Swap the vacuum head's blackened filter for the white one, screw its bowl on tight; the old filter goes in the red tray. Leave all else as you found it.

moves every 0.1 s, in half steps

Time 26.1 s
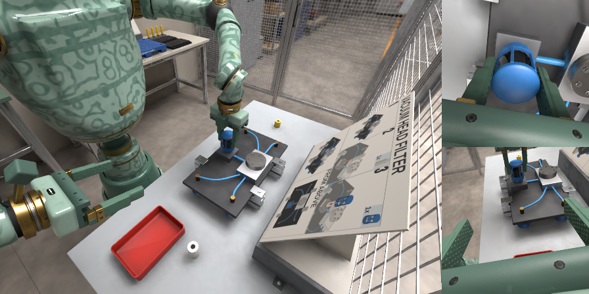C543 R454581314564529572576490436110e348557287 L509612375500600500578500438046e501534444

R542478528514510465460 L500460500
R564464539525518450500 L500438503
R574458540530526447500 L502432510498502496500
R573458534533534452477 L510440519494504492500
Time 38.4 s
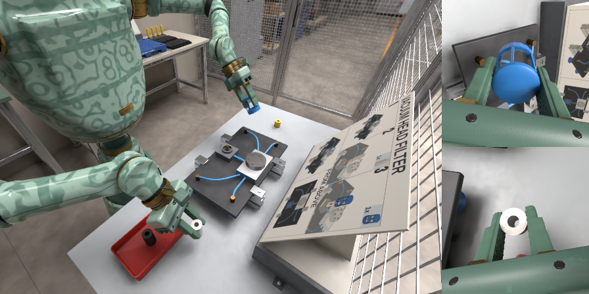C543 R491621307558580484474500403026e392569291 L532599411551577461542438433046e494534500

R523436578500480500500e535496509
R523436578500480500500
R523438578500482500500
R524446579500482500500
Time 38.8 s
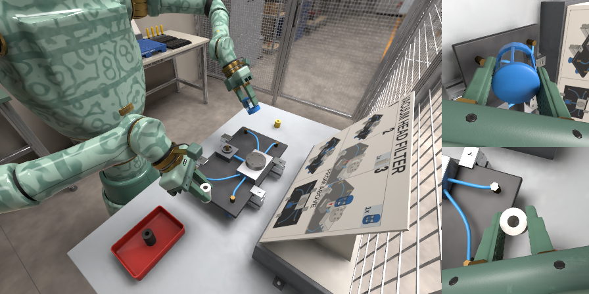C543 R496609322560580491487499401026e401567293 L532599411551577461542439433046e494534500

R525458585500480500500
R525474588500478500500
R525486593503476500500
R527498597503476500500
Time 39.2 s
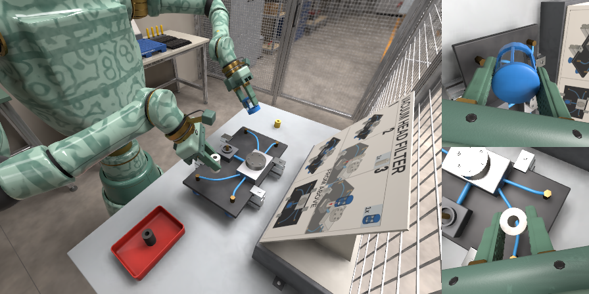C543 R502601344560580503505500400026e412567299 L532599411551577462542439433046e494534500

R527504597500478500500
R527506594498478499500
R524508589501480498500e539512552
R520514575501486498500e529514549
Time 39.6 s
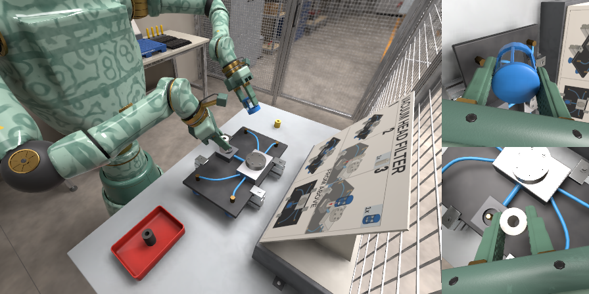C543 R508603365559580513521500402026e423568310 L532599411551577461542439433046e494534500

R516518558501492498500e522512542
R509516539501496498500
R503512524
R502506510
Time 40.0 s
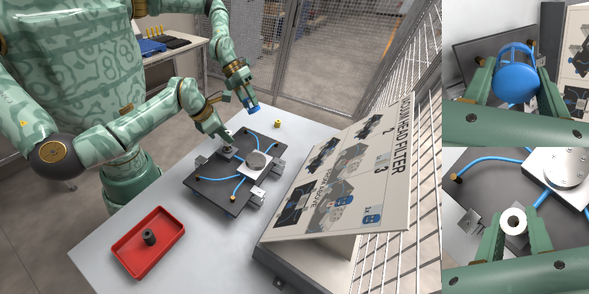C543 R511606375559580515525500403026e426570317 L532599411551577461542438433046e494534500

hold
hold
hold
hold
R499506502
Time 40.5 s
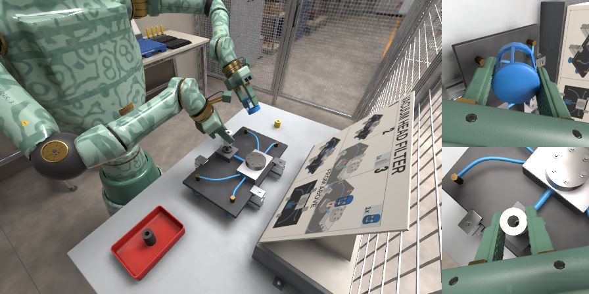C543 R511607375559580515525500403026e426570318 L532599411551577461542438433046e494534500

R499512502
R497516500
R497520500
R498524499
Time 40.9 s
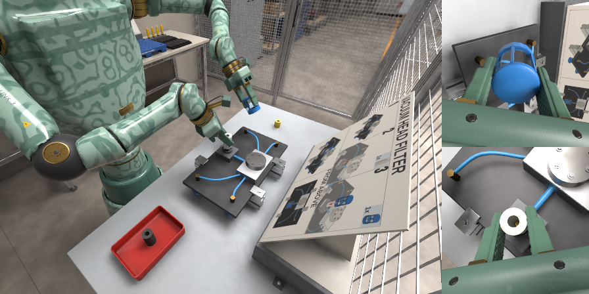C543 R511611375559579515525500403026e425572318 L532599411551577461542438433046e494534500

R498524499
R498518499
R498512499
R498508499
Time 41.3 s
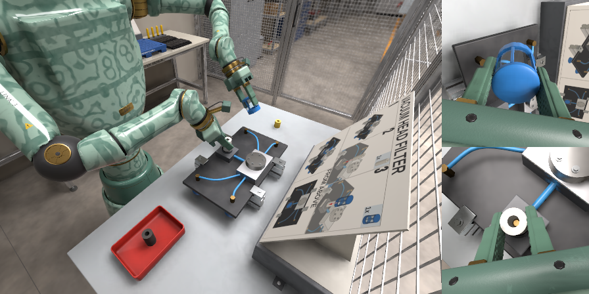C543 R511615375559579516525500403026e424573319 L532599411551577461542438433046e494534500

hold
hold
R498502499499500502535
hold
hold
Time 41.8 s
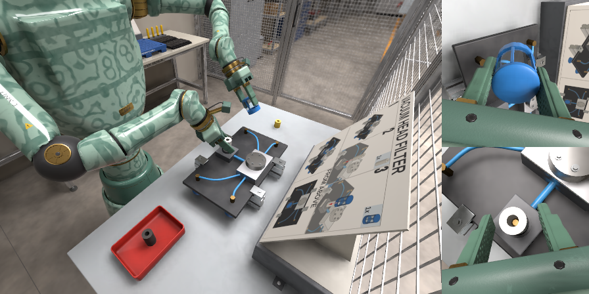C543 R511615375558580515525500403061e424573319 L532599411551577461542439433046e494534500

hold
R497492500
R496484499
R490468496 L498498496
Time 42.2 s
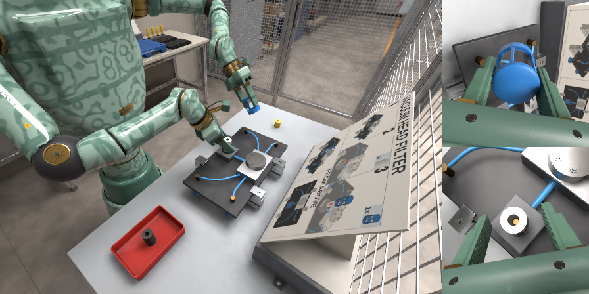C543 R511614375558580515525500403061e424573318 L532599411551577461542438433046e494534500

R482450493 L494498489502500504500
R480444483498502499500 L484498478506498511500
R481448467500504497500 L478498465510496519500e526480451
R482460447501508496500 L471496454514494523500
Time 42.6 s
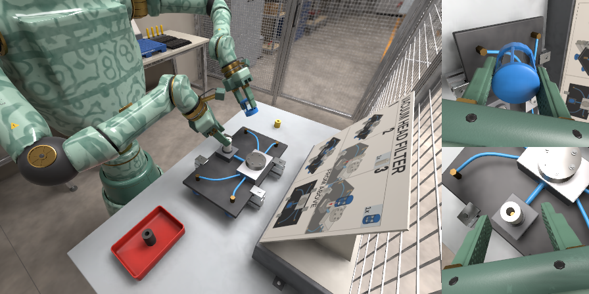C543 R506602371560579514524499403061e423569312 L529599406545582465548445432046e497532494

R486476424501512496500 L468496448517494526500
R486488409500516494500e454498452 L466496447516492527500
R487496402501516493500e446502453 L465494449516492527500
R488498400502516491500 L465494449517492526500
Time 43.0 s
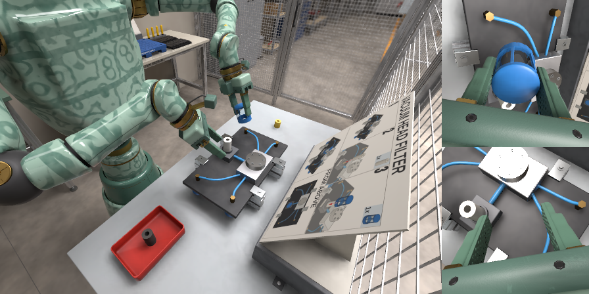C543 R503599352564576508513499401061e413568302 L522598395529593478561465429046e503527476

R490498399502516491500 L466494447517492526500
R489500406501516493500 L465496449517494526500
R490500417501514493500 L467498450516494524500
R493498438500510494500 L468504454514494520500
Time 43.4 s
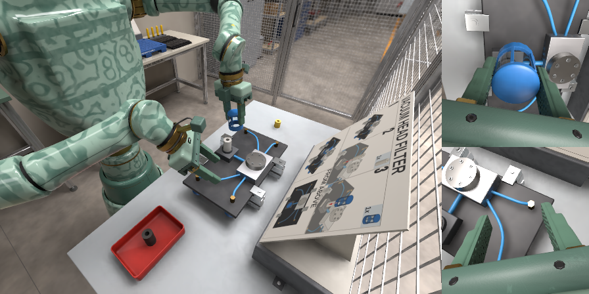C543 R501599331569572501501500400061e402566293 L514598383511599493570487430046e504524457

R496498459500506497500 L472514460511494518500
R497500479500504497500 L478520468508496512500
L487518478505498507500
R499498502 L492510488
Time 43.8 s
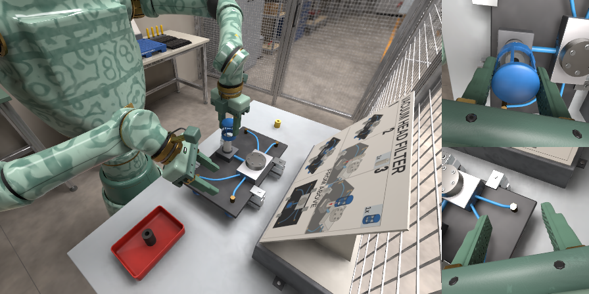C543 R500599325571571498498500400061e398566291 L509601376501600500573499431046e502526445

hold
hold
hold
L498508499499494502500
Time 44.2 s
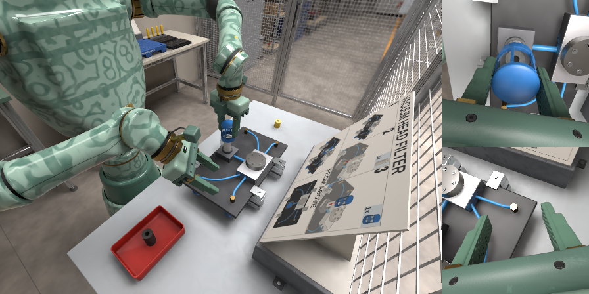C543 R500599325571570498498500400061e398566291 L509602375501600500573499431046e502527445

L498518499502488501500
L500532500500488500500
L500544500498488499500
L500544500
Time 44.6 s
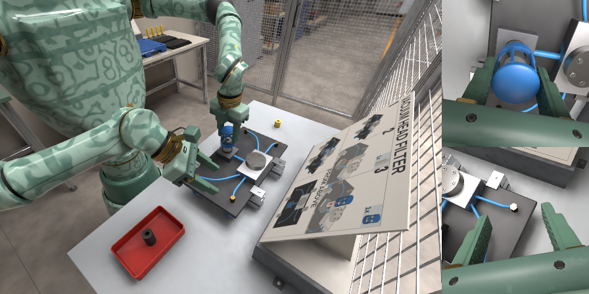C543 R500599325571570498498500400061e398566291 L509607375500600500578500437046e502531443

L499534502
L499522502500500500500
L500512500
hold
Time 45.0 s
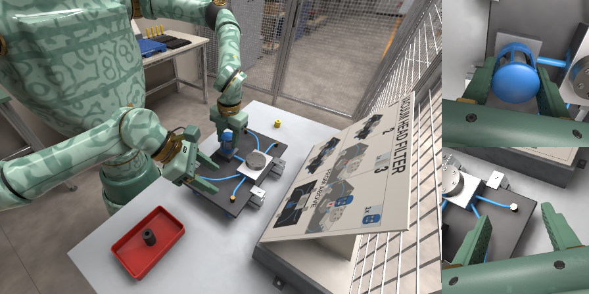C543 R500599326571570498498500400061e398566291 L509614375500600500579500439046e501534443

hold
hold
L500506500500546500500
L500506500500592500500
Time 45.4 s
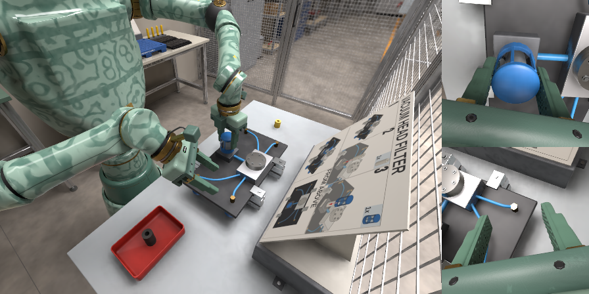C543 R500599326571570498498500400061e398566291 L509614375500600500570500428046e501535443

L500506500500608500500
L500506500500610500500
L501506498500610500500
L501506498500612500500
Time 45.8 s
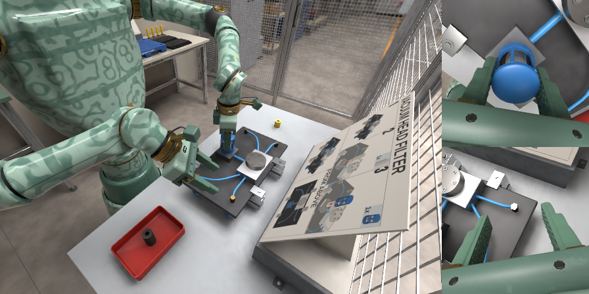C543 R500599326571570498498500400061e398566291 L509614375500600500495500400046e501539444

L501506498500610500500
L501506498500610500500
L501506498500610500500
L501506498500610500500
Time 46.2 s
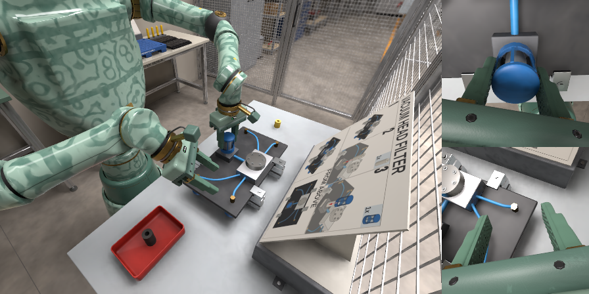C543 R500599326571570498498499400061e398566291 L509614375500600500416500445046e500543445

L500506497501610498500
L500506497501610498500e496510499
L500506497500610500500
L500506497498610499500
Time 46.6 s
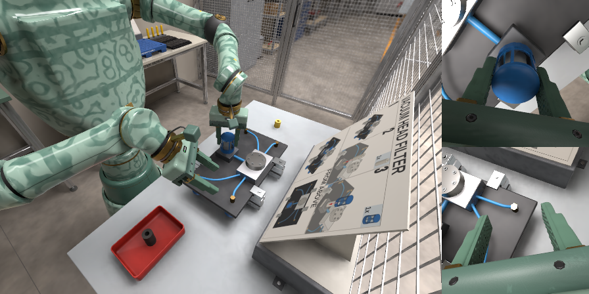C543 R500598326571570498498499400061e398565291 L509614376500600500401500515046e500545446

L500506497498610499500
L498506496498610499500
L498506496498610499500
L498506496498612499500
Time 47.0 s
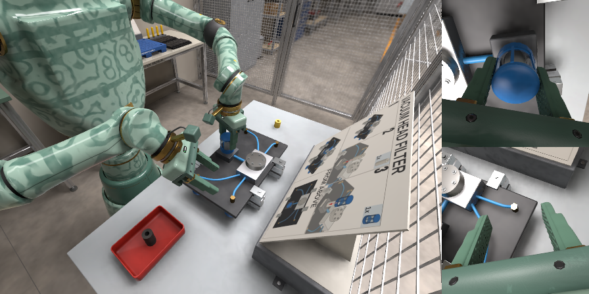C543 R500599326571570498498499400061e398565291 L509614375500600500453500588046e499548446

L498504496498612499500
L498504496498610499500
L497504497498610499500
L497504497498610499500
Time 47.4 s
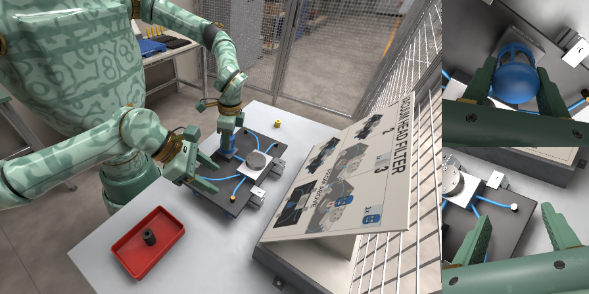C543 R500599326571570498498500400061e398565291 L509614375500600500534500594046e498551446

L498504499498610499500
L498504499498610499500
L498504499498610499500
L498504499500610500500
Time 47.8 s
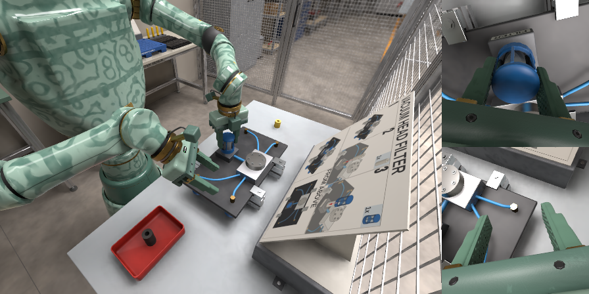C543 R500599326571570498498500400061e398565291 L509614375500600500592500538046e497554446

L498504499500610500500
L498504499498604499500
L498504499500564500500
L500504500500522500500
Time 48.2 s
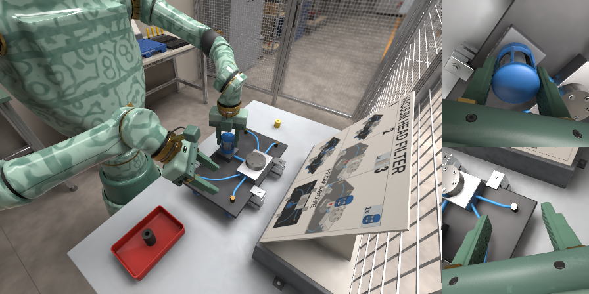C543 R500599326571570498498500400061e398565291 L509614375500600500598500480046e496556446

hold
hold
L500504500500498500512
L500504500500486500500
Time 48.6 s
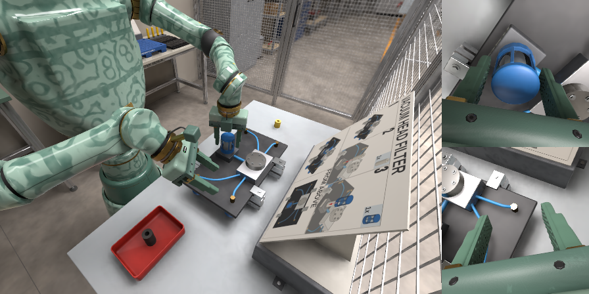C543 R500599326571570498498500400061e398565291 L509615375500600500598500480058e496556446

L500502500498452499500
L500498500498416499500
L500498500500400500500
L500498500500398500500
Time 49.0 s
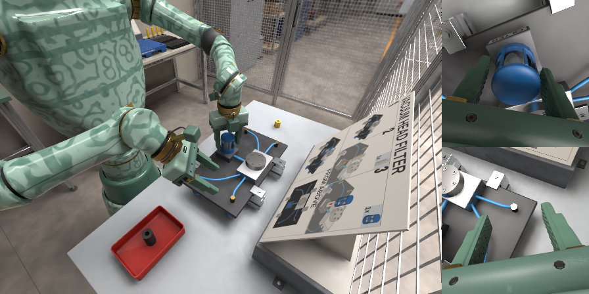C543 R500599326571570498498500400061e398565291 L509615375500600500594500534058e496555446

L500498500500398500500
L499498502499398502500
L499498502500398500500
L499498502500400500500e507482498
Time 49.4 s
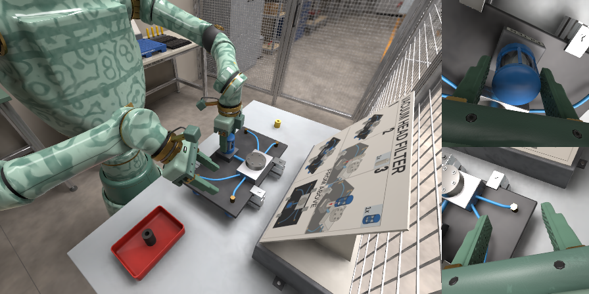C543 R500599326571570498498500400061e398565291 L509615375500600500534500594058e497553446

L498498499500400500500
L500498500500398500500
L499500502500398500500
L499500502500398500500
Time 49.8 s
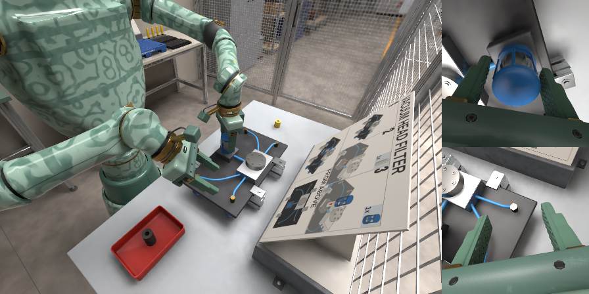C543 R500599325571570498498500400061e398565291 L509615375500600500458500591058e498549446

L500498500500398500500
L500498500500400500500
L497498500500398500500
L499498502500398500500
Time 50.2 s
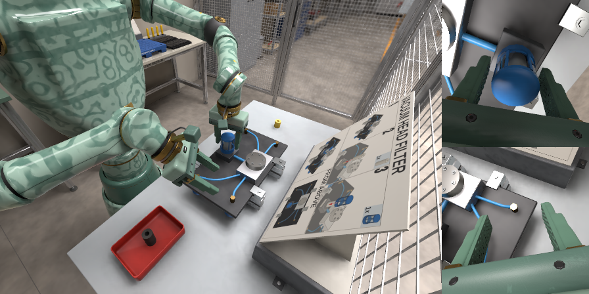C543 R500599325571570498498500400061e398565291 L509615375500600500406500534058e499547445

L499498502500398500500
L500500500500398500500
L500498500500400500500
L499498502499400502500
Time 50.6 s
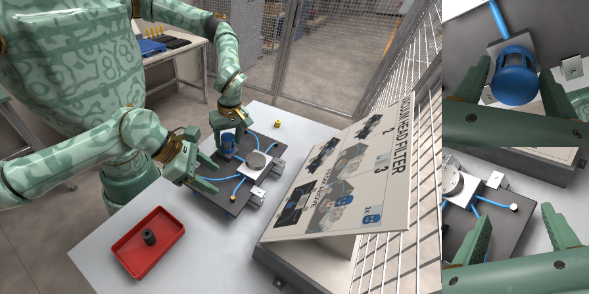C543 R500599325571570498498500400061e398565291 L509614375500600500409500459058e500544445

L499498502497398500500
L500498500500402500500
L500500500500422500500
L497500500500444500476
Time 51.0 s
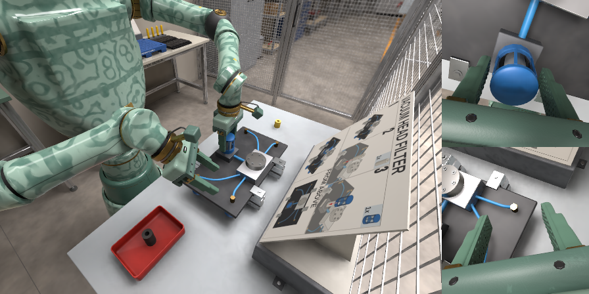C543 R500599325571570498498500400061e398565291 L509615375500600500454500411058e500541445

L499498502500472500500
L500498500500502500500
L498498499500548500500
L498498499500588500500
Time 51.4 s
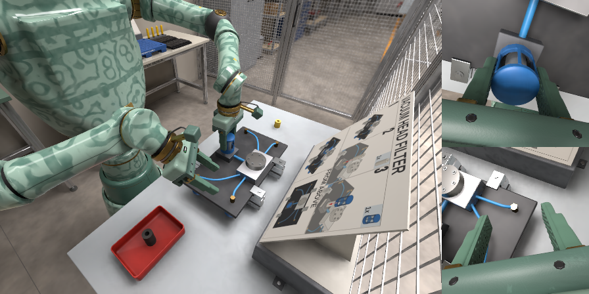C543 R500599326571571498498500400061e398565291 L509615375500600500439500421046e500542445

L498498499500608500500
L498498499500610500500
L498498499500608500500
L498498499500608500500
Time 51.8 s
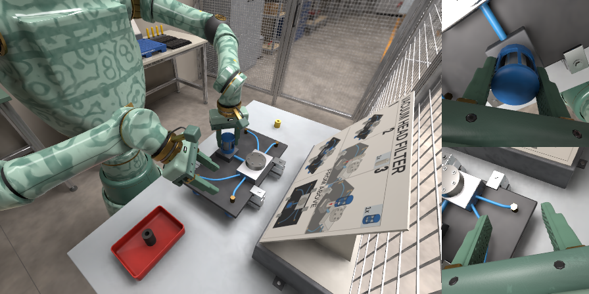C543 R500599326571570498498500400061e398565291 L509615375500600500400500491046e500545446

L498498499500608500500e498506499
L498498499500610500500
L500498500500610500500
L500498500500610500500
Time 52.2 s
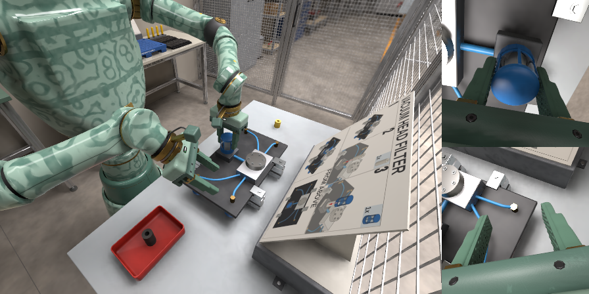C543 R500599326571570498498500400061e398565291 L509615375500600500427500568046e499547446

L500498500501608498500
L501498498501608498500
L501498498501610498500
L501498498501608498500
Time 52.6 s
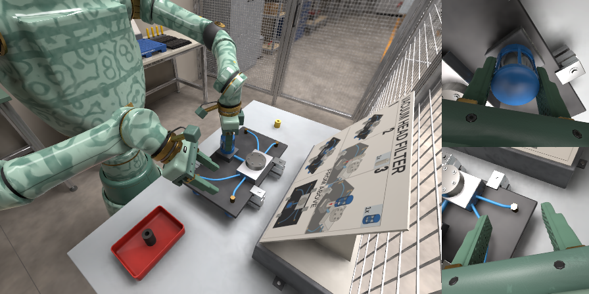C543 R500599326571570498498500400061e398565291 L509615375500600500491500600046e498550446

L501498498501608498500
L501498498500610497500
L500498497500610497500
L500498497500608497500
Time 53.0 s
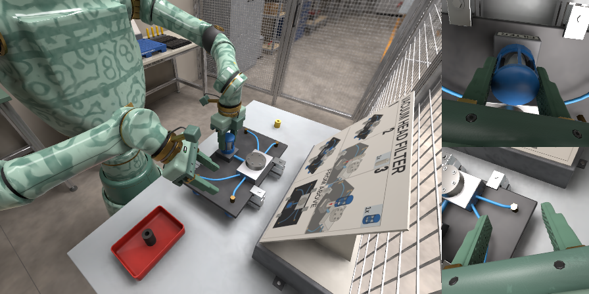C543 R500599326571571498498500400061e398565291 L509615375499600500575500566046e497553446

L500498497500608497500
L500498497498610499500
L500498497498610499500
L500496497498600499500
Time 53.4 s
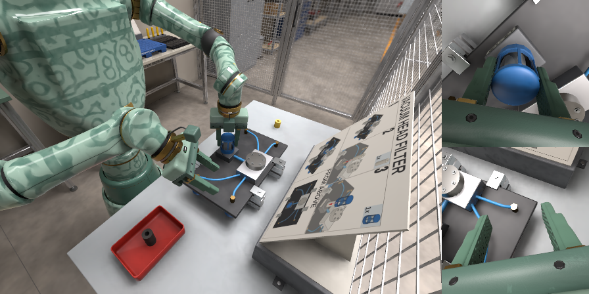C543 R500599326571570498498500400061e398565291 L509615376499600501599501490046e496555446

L500496497498562499500
L500496497498522499500
hold
hold
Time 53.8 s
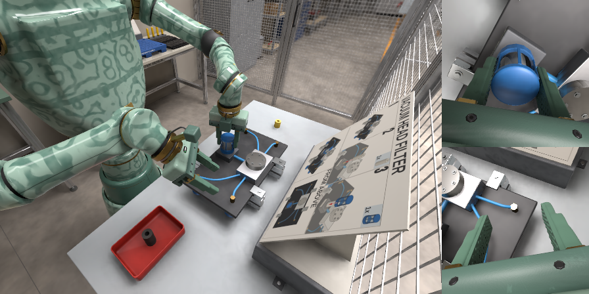C543 R500599326571570498498500400061e398565291 L509615376500600501596501471046e496556446

L500496497498494499512
L500496497498484499500
L500496497498450499500
L498500499500414500500
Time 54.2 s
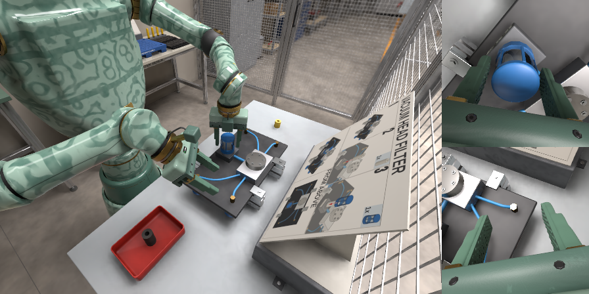C543 R500599325571570498498500400061e398565291 L509615375500600500600500498058e496556446

L499500502500398500500
L499500502498396499500
L499500502500396500500
L499498502500396500500
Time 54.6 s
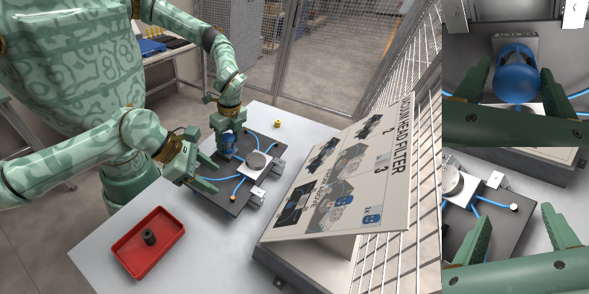C543 R500599325571570498498500400061e398565291 L509615375500600500578500562058e497554446

L500498500500396500500
L500498500500398500500
L500498500500398500500
L499500502500398500500
